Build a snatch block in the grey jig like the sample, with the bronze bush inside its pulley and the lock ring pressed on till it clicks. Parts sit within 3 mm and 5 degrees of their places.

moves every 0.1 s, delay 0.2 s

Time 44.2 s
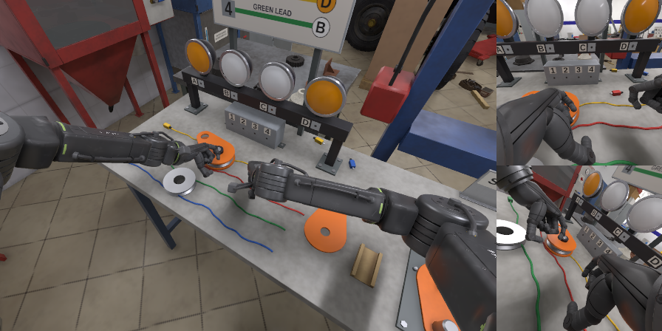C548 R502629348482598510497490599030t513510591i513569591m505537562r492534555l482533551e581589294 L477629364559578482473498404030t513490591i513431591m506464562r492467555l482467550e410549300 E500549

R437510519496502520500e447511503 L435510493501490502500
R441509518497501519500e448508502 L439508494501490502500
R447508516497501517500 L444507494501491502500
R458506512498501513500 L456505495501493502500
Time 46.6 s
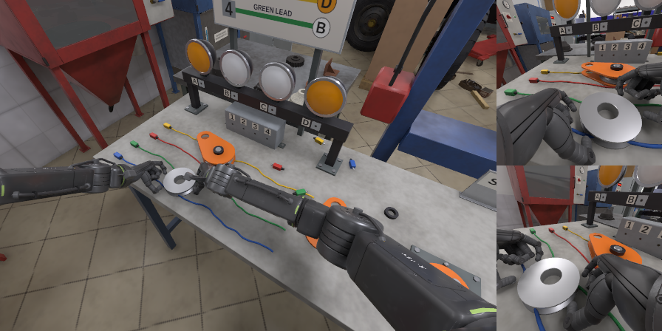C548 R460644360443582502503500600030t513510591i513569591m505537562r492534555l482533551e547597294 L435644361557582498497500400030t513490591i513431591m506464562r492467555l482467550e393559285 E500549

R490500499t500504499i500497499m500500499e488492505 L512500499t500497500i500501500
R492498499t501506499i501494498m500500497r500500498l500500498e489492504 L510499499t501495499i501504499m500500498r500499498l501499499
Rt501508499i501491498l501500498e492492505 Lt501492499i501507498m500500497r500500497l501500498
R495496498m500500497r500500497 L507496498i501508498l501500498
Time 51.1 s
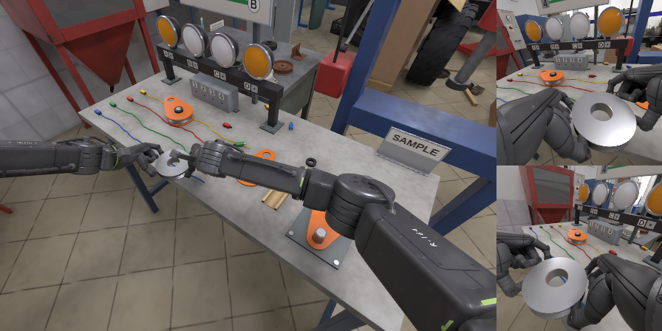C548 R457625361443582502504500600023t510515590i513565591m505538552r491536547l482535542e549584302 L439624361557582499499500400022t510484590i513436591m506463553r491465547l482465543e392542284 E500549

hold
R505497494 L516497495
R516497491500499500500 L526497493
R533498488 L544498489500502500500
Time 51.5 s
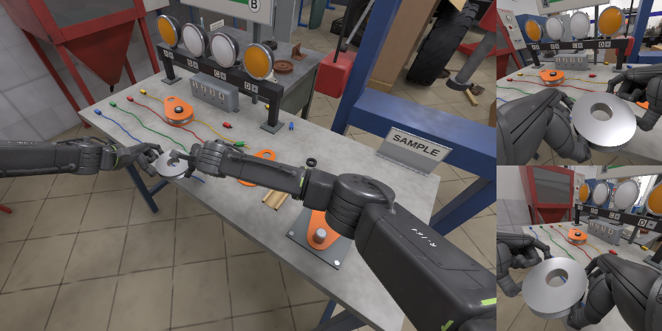C548 R457625360443582502504500600023t510515590i513565591m505538552r491536547l482535542e550584302 L439625361557582499499500400022t510484590i513436591m506463553r491465547l482465543e392542283 E500549

R548498484499500501500e549504495 L558499486
R560499481e560503492 L570499483499503500500
R566499480e564501487 L577499481
R569500479499499500500e565498483 L579499480
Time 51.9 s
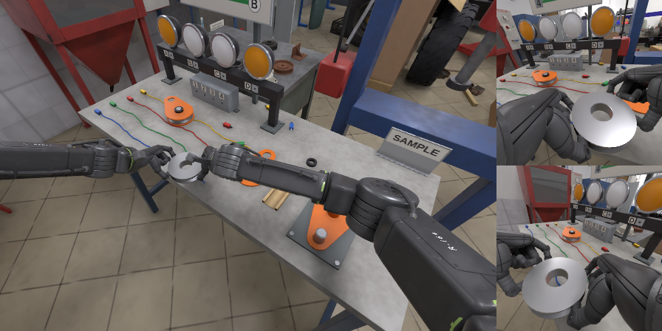C548 R469625357443582503505500600023t510516590i513565591m505538552r491536547l482535542e560586301 L451625358558582499498500400022t510484590i513436591m506463553r491465547l482465543e393543285 E500549

R569499479499499500500e564495478 L580499479
R569499479499500500500e563492474 L579499479500503500500i501507499r500499499
R569499479e561489471 L579499479t504494499
R570500478e558485468 L580500479499503500500i501506499e545509531
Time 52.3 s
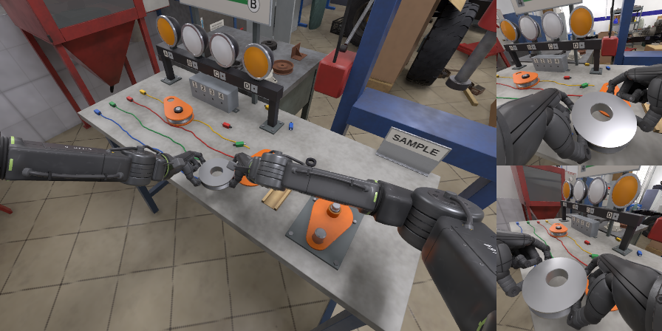C548 R491626352443582503506501600023t510516590i513565591m505538552r491536547l482535542e581586296 L473626353557582497497499400022t509484590i513436591m506463553r491465547l482465543e398546291 E500549

R570500479499499500500 L580500479t504495499e550510530
R570500479499499500500 L580500479499503500500e555508529
R569500479499500500500 L579499479e558509526
R569499479 L579499479e561508523
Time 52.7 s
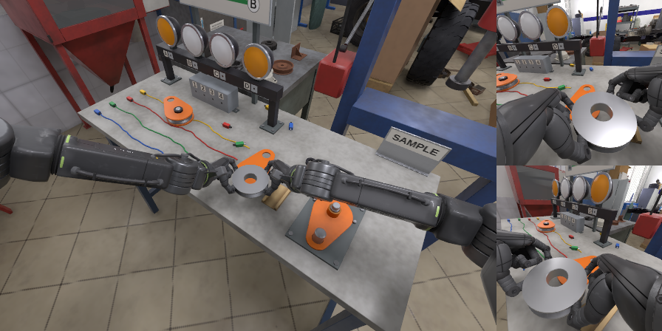C548 R515626346442582503507502600023t510516590i513565591m505538552r491536547l482535542e601582285 L497626347557582495496498400022t509484590i513436591m506463553r492464547l482465542e410550300 E500549

R568499479499500500500 L579499478499502500500e563511519
R568499479 L579499478e562517514
R568499479499500500500 L578500478499503500500i501505499
R566499480 L577500479
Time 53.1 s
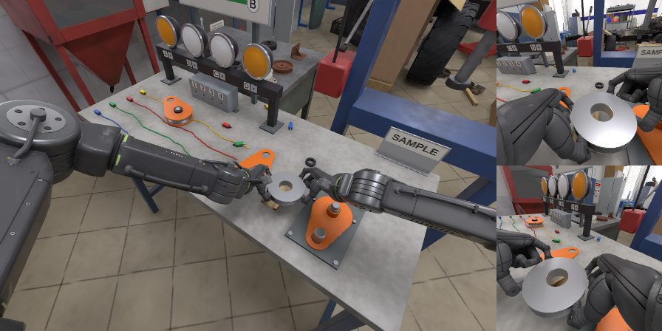C548 R538627340442582502508503600023t510516590i513565591m505538552r491536547l482535542e617574271 L520627342557582494494497400022t509484590i513436591m506463553r492464547l482465542e427553307 E500549

R563500481 L573500480
R552503484 L562502482
R538507487500500500500 L548506485t504494499i501506499
R520511492 L530511490i501507499e527521494
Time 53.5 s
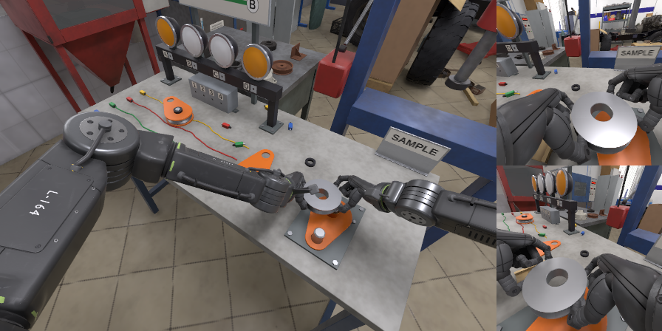C548 R558628335442582502509504599023t510516590i513565590m505538552r491536547l482535542e626564257 L540628337557582492493496400022t509484590i513436590m506463553r492464547l482465542e446559310 E500549

R506514495 L516514494e515522494
R497511498 L507511496e509515496
Le507507498
hold
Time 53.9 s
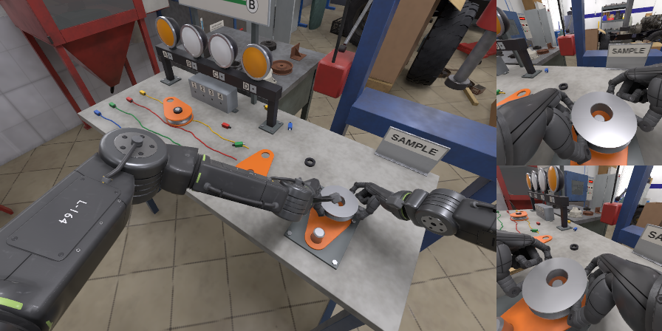C548 R569632333442581502510504599022t510516590i513565590m505538552r491536547l482535542e627561252 L552632334557582492493496400022t509484590i513436590m506463553r492464547l482465542e455566308 E500549

L504498497500502500500
hold
hold
L503497497
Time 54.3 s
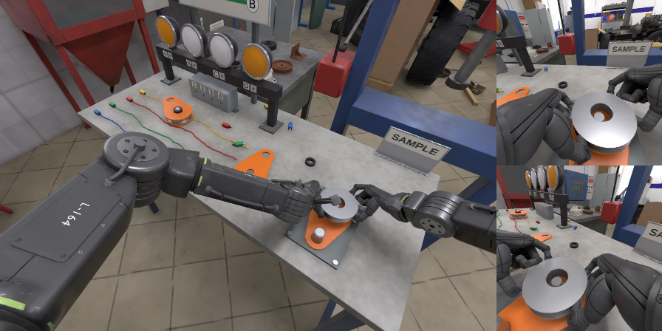C548 R570634332442582502510505599023t510516590i513565590m505538552r491536547l482535542e627561252 L552634334557582492492496400022t509484590i513436591m506463553r492464547l482465542e456567308 E500549

R492498499 L502498497
R491500499 L501500497i501506499
R491502499 L501502497
R491503499 L501504497
R492504499 L502504497
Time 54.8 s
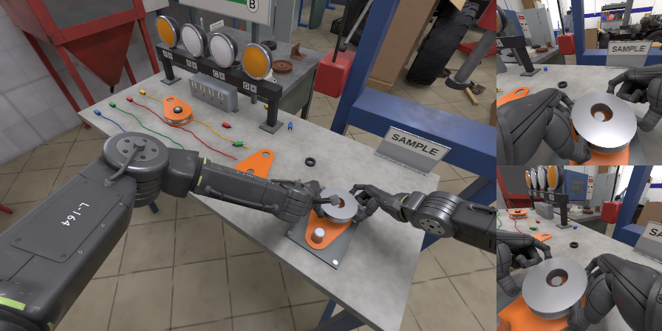C548 R569634332442582502510505599022t510516590i513565590m505538552r491536547l482535542e627561252 L552634334557582492492495400022t510484590i513436591m506463553r492464547l482465542e455567308 E500549

R493504499 L503505497
R493504499 L503504497
R493504499 L503505497e504508497
R493504499 L503504497e502512496
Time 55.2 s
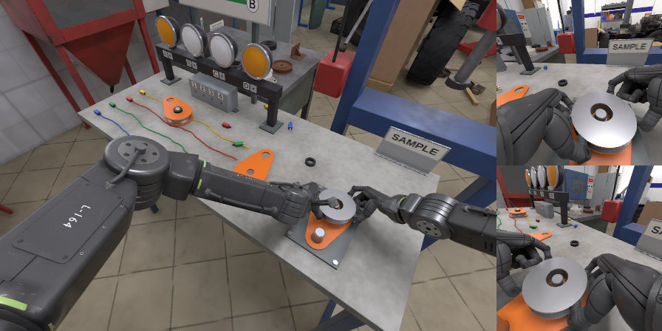C548 R569636333442582502510505599022t510516590i513565590m505538552r491536547l482535542e627563253 L551636334557582492492495400022t510484590i513436591m506463553r492464547l482465542e455569308 E500549

R493505499 L503505497e503513496
R493505499 L503505497e503511496
R493505499 L504505497
R493504499 L504504497
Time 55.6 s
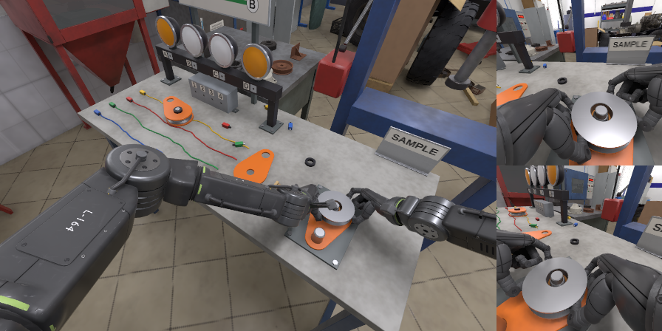C548 R569638333442582502510505599022t510516590i513565590m505538552r491536547l482535542e626564253 L551638334557582492492496400022t510484590i513436590m506463553r492464547l482465542e455572307 E500549

R493504498 L504504496
R493504498 L503504496
R493505498 L503504496
R493503499 L503503497
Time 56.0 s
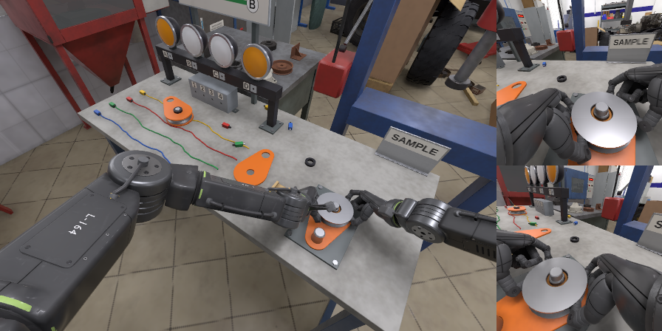C548 R569641333442582502510505599022t510516590i513565590m505538552r491536547l482535542e626565254 L551641334557582492492495400022t509484590i513436590m506463553r492464547l482465542e455575306 E500549

hold
R493500499500498499500
Lt504493499i501507499
hold
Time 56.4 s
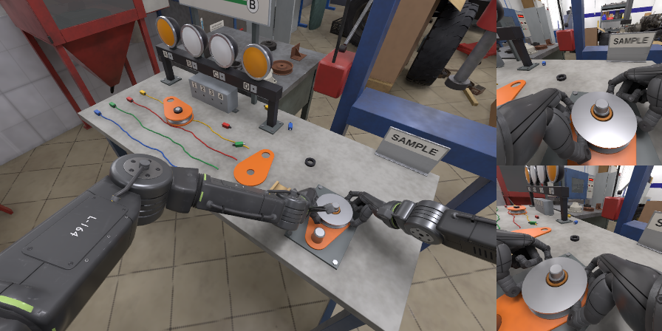C548 R569642333442582503510504599023t510516590i513564590m505538552r491536547l482535542e626566255 L551642335557582492492496400022t509484590i514436590m506463553r492464547l482465542e455577305 E500549

R493500499500499500500 Li501508499
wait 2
R499499498 L498499498
R506499498t503504500i500496501m500500502r500500501l500500501 L491499498t504496500i500504500m500500502r500501501l500500501
R512498497t503497501i500502502m500498506r500499503l501498504 L485499499t503503502i499498502m500501506r500501503l501501503
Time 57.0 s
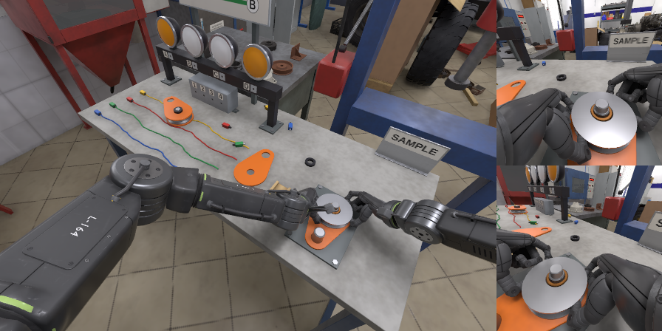C548 R569642333442582502510504599023t510515590i514564590m505538552r491536547l482535542e626566255 L551642335557582492492496400022t510484590i514436590m506463553r492464547l482465542e455577306 E500549

R517496496i499504501m500500507r500498507l501498506 L480496500t502504500i499496501m500501507r500502507l501502506
R516489496t500493500i499507500m500500505r500499505 L481489500t500507500i499493500m500501507r500501505l500501504e484489505
R512481497m500500505l500499503 L485480500m500500504e486483506
R506468498t500497500i500502500r500500502 L491469500t500503500i500498500r500500502l500500501e489476508
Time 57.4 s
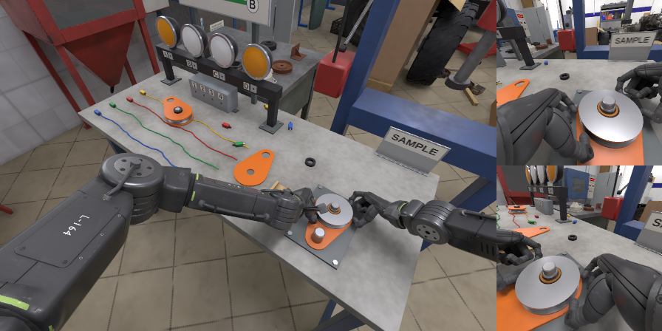C548 R573642332442582502509504600025t513514591i513566591m505537559r491534552l482533547e626564255 L547642334557582491491496400024t513486591i513435591m506464559r492466552l482466547e452576306 E500549

R503460498l500500502 L495461500l500500501e492472508
R499461498r500500502 L498462499r500500502l500500501e494474507
R498469498 L499469499l500500501e497479505
R498481499 L499481499r500500501
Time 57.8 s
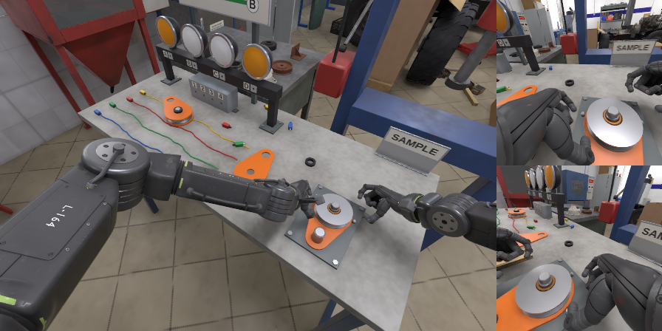C548 R576632332443582502509504599030t513510591i513569591m505536562r491534554l482533550e628558251 L544632335557582492491496400029t512490591i513432591m506464562r492466554l482466548e447570308 E500549

hold
hold
hold
hold
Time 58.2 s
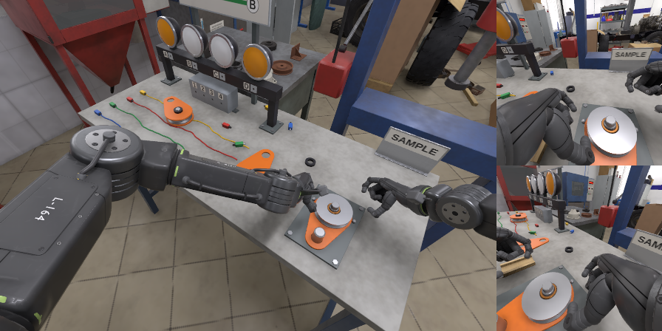C548 R576626332443582502509504600030t513510591i513569591m505536563r491534555l482533550e629556248 L544626335557582491491496401029t512490591i513432591m506464562r492466555l482466549e446565309 E500549

hold
hold
R497499499 L498499499
L497500499
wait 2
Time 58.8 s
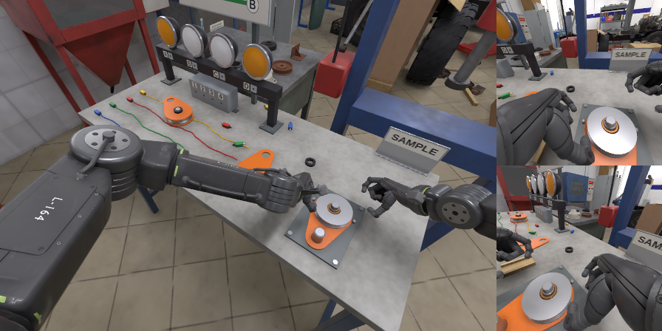C548 R576626332442582502509504600030t513510591i513569591m505536563r491534555l482533550e629556248 L544626335557582491491496401029t512490591i513432591m506464562r492466555l482466549e446565309 E500549

R498499498
hold
hold
hold
B507500506
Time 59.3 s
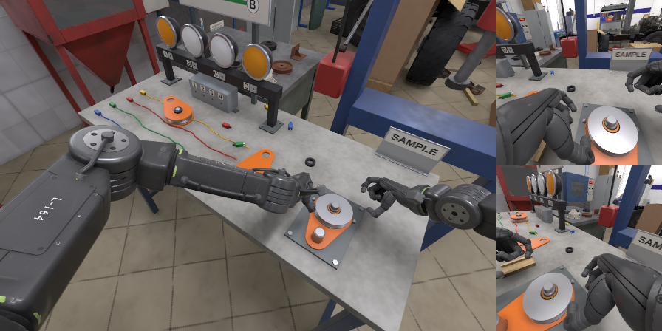C548 R576626332442582502509504600030t513510591i513569591m505536563r491534555l482533550e629556248 L544626335557582491491496401029t512490591i513432591m506464562r492466555l482466549e446565309 E500549

B519501516
B532502528
B541503536
B547503541
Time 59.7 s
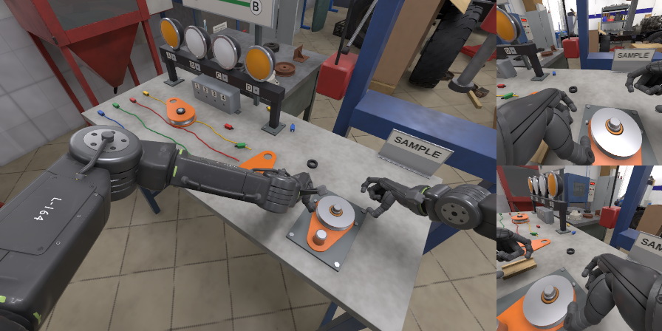C548 R576626333442582502509504600030t513510591i513569591m505536563r491534555l482533550e629556251 L544626336556582492491496400029t512490591i513432591m506464562r492466555l482466549e445565312 E500549

B548503541
B543502538
B534502530
B523501520
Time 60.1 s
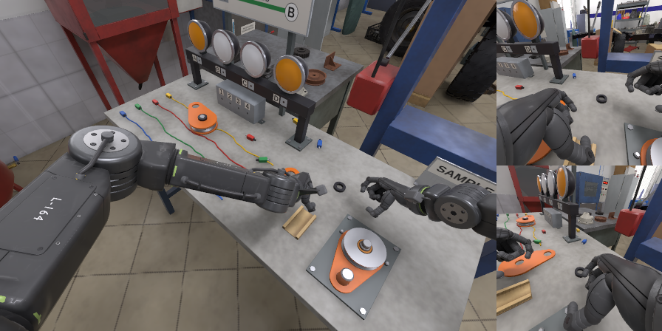C548 R576626332442582501509505599030t513510591i513569591m505536563r491534555l482533550e629556248 L544627335557582491491495401029t512490591i513432591m506464562r492466555l482466549e445565308 E500549

hold
hold
hold
hold
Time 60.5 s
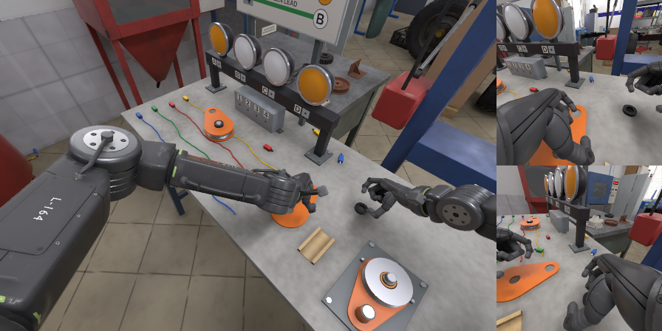C548 R576626331443582501509505600030t513510591i513569591m505536563r491534555l482533550e630555246 L544626334557582491491495401029t512490591i513432591m506464562r492466555l482466549e446564307 E500549

hold
hold
hold
hold
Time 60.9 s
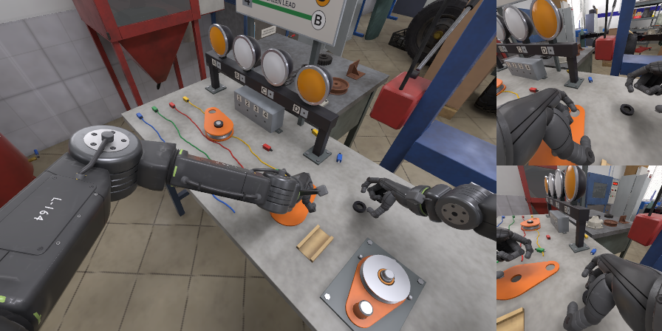C548 R576626332442582502509504600030t513510591i513569591m505536563r491534555l482533550e629556249 L544626335557582491491496401029t512490591i513432591m506464562r492466555l482466549e446565310 E500549

R499497498 L499497498
R499491498 L499491498
R498485500 L499484499
R498480499 L499480499
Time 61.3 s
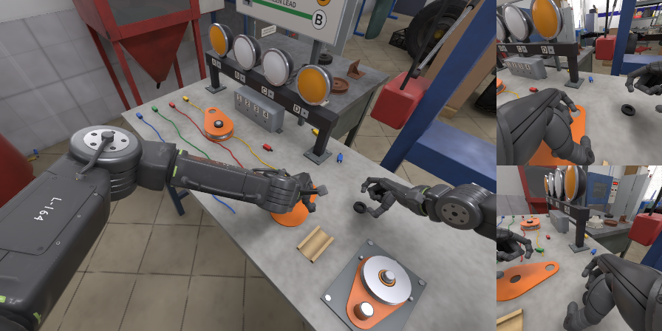C548 R576626332442582502509504600030t513510591i513569591m505536563r491534555l482533550e629556248 L544626335557582491491496401029t512490591i513432591m506464562r492466555l482466549e446565309 E500549

R498480499 L499479499
R499485498 L499485499
R499491499
hold
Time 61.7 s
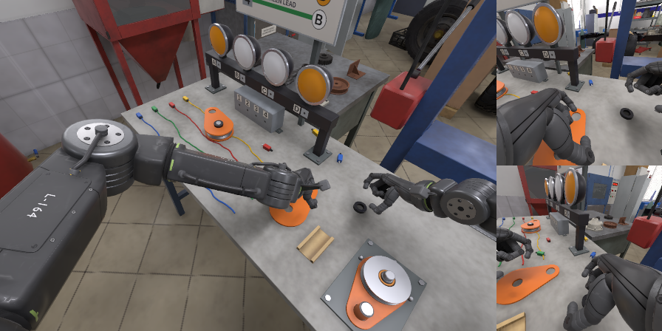C548 R576621332443582502509504600030t513510591i513569591m505536563r491534555l482533550e629554246 L544621335557582491491496401029t512490591i513432591m506464562r492466555l482466549e445562310 E500549

hold
hold
L497499498500500501500
L490499496502500507500e503485502
L475498494505499517500e504467503
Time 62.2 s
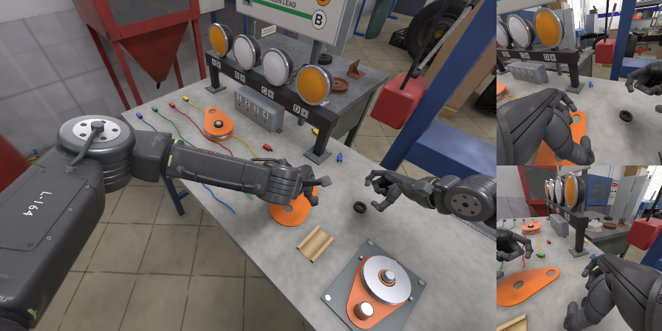C548 R576619332442582502509504600030t513510591i513569591m505536563r491534555l482533550e630554246 L544619335557582491491496401029t512490591i513432591m506464562r492466555l482466549e445560310 E500549

L454496494509498528500
L432493496512495538500e506433500
L419489499514493541500e510426495
L423486502513492537500e511433492
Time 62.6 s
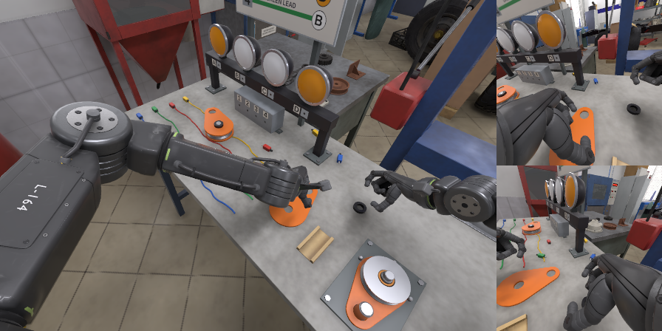C548 R576620332442582501509504600030t513510591i513569591m505536563r491534555l482533550e629554246 L537620334545589495492499400029t513490591i513432591m506464562r492466555l482466549e445554311 E500549

L443487503509493527500e508455492
L468491502505496516500
L485496500
hold
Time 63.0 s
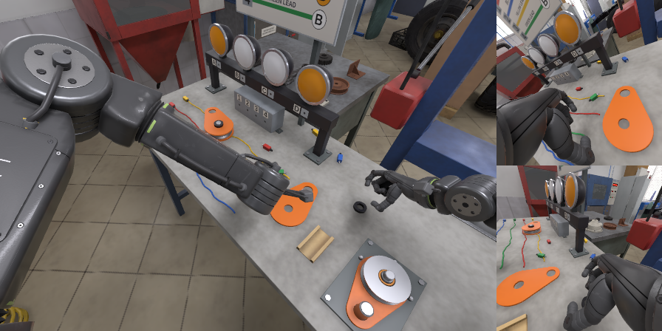C548 R576619332442582502509504600030t513510591i513569591m505536563r491534555l482533550e630554246 L513616335507599511498511401029t513490591i513432591m506464562r492466555l482466549e446533309 E500549

L498499499
hold
hold
R497500500501498499500 L499500499
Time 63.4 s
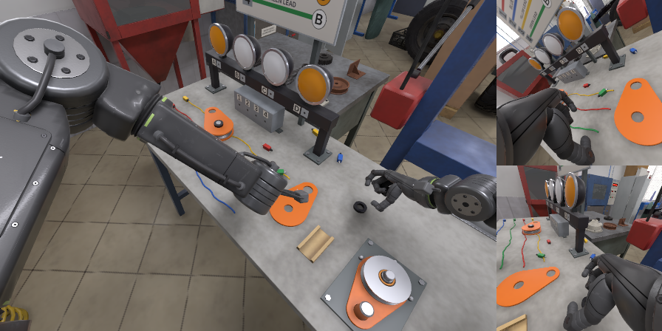C548 R576619332442582502509504600030t513510591i513569591m505536563r491534555l482533550e630554246 L510615335500599512499512401029t513490591i513432591m506464562r492466555l482466549e447530308 E500549

R495501502502495499500 L500502499
R492503506504490498500 L501505499
R489505510506486497500 L501507499
R486507513508482495500 L502509499
R485508514508479495500 L502510499
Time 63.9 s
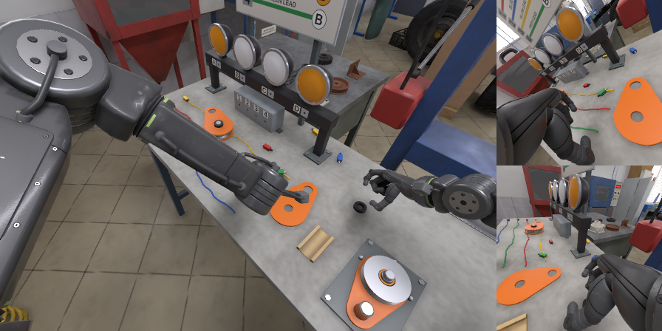C548 R575619333443582500504503600030t513510591i513569591m505536563r491534555l482533550e629555247 L510615335500599512499512401029t513490591i513432591m506464562r492466555l482466549e448531309 E500549

R484508515509478494500 L503511499
R484508515509478494500 L503511499
R483508515509478495500 L503511499
R483508515509478495500 L503511498
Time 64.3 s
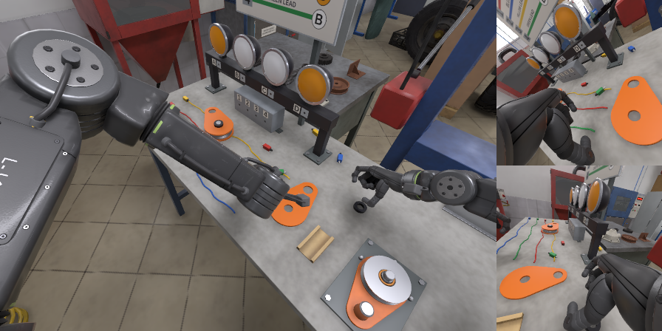C548 R571622337448585495483495598030t513510591i513569591m505536563r491534555l482533550e627558254 L511619335500599512499512401029t513490591i513432591m506464562r492466555l482466549e449533309 E500549

R483507515510477495500 L503511498
R484508514510477495500 L503511499
R484508514510477494500e484514527 L503511499e509508500
R484508515509478494500 L503511499
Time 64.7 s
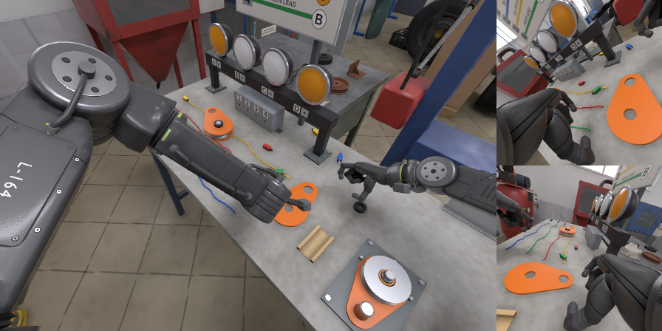C548 R566625342455589492458487590030t513510591i513569591m505536563r491534555l482533550e624563262 L512623335500599512499512401029t513490591i513432591m506464562r492466555l482466549e451537310 E500549

R483508515509478494500 L503511498
R483508515509478495500 L502511499
R483508514509478495500 L502511499
R483508514509478495500 L503511499
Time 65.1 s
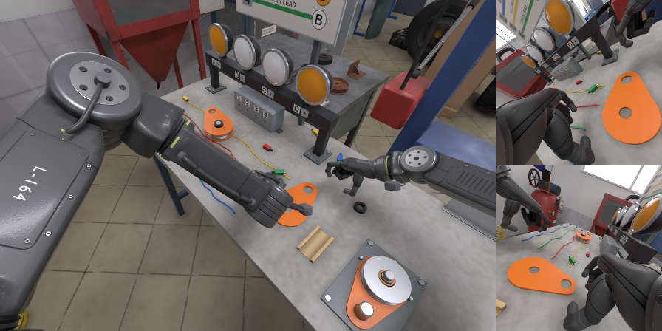C548 R561628347462592490436482575030t513510591i513569591m505536563r491534555l482533550e619568270 L514627335500599512499512401029t513490591i513432591m506464562r492466555l482466549e453539310 E500549

R483508514509478494500 L503511499
R483508514510478494500 L503511499e501514501
R484508514510478494500 L503510499e500517501
R484509514509477494500 L503511498e499519501
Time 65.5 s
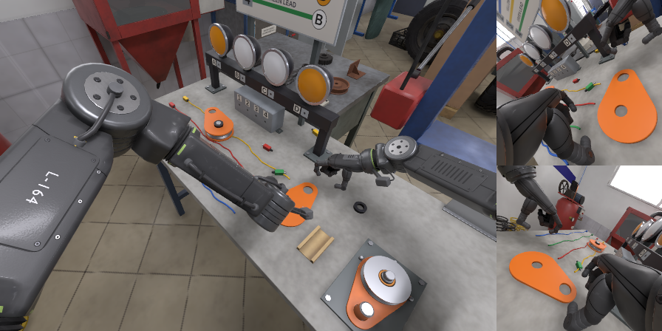C548 R556632352470595491419479554030t513510591i513569591m505536563r491534555l482533550e612572279 L515630335500599512499512401029t513490591i513432591m506464562r492466555l482466549e455543310 E500549

R484508514509478494500 L503510499e500517501
R484508513509478494500 L502511499
R485507513509480495500 L502510499
R486507511508481495500 L502510499e500515499
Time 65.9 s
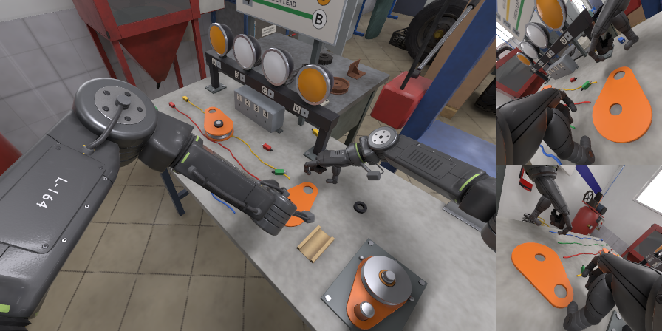C548 R552635357478597494407480530030t513510591i513569591m505536563r491534555l482533550e603575287 L516634335500599512498512401029t513490591i513432591m506464562r492466555l482466549e455548310 E500549

R488505509506485496500e471500520 L502507499e498516500
R491503506505489497500 L501505499e495514500
R494502503503493498500 L500504498e495511500
R497500501
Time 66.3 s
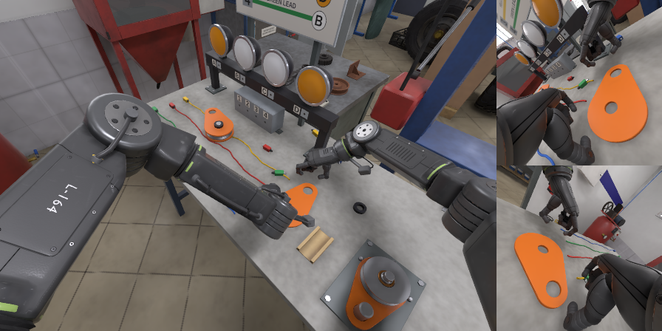C548 R548638361483599499402483507030t513510591i513569591m505536563r491534555l482533550e593577294 L517638335500599512499512401029t513490591i513432591m506464562r492466555l482466549e455553310 E500549

hold
hold
hold
R500508497 L499508498
